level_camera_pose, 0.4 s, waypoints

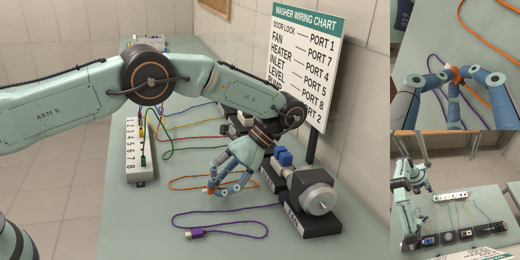R 50 487 664, -65 74 -17, 72 67 18, 13, tips 0 -11 145, 15 7 147, -15 6 147. Base. Camera 536, 0 45 90, 100 0 0
R512622416435574483572567518013t500500500i500500500m500500500 B500500500

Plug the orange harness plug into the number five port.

R511617418438577483574564519000t500511494i482492489m518492489
